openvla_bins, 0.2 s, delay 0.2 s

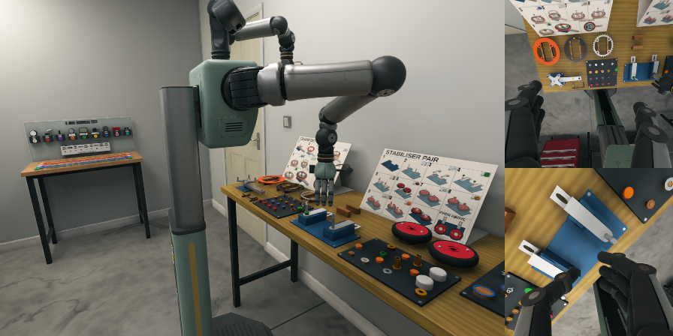R 269 120 1018, 1 99 17, -28 16 -95, 28, tips 0 -23 145, 23 21 146, 0 23 147, -23 22 147. L 165 -366 1304, 3 97 24, 36 21 -91, 126, tips 0 76 145, 23 -74 147, 0 -74 147, -23 -74 147. Base. Camera 495, -3 -97 -24

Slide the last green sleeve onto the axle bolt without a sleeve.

135 130 118 129 156 134 59 128 128 128 128 128 128 128 128 128 128 128 128 128 128 128 128 128 128 255 128 128 128 128 128 128 128 128 128 128 128 128 128 128 128
